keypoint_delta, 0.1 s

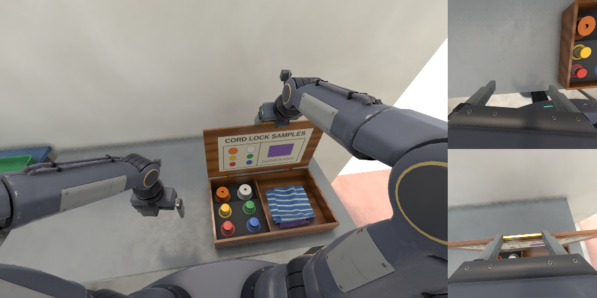R 157 391 497, -8 80 59, 99 0 13, 80. L -192 563 246, 0 100 0, 100 0 -4, 110. Base. Head -8 47. Camera 1545, 0 73 68, 100 0 0

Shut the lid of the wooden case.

R506495467509511484490512483 L500500500500501501500500501 B500500500 E499500
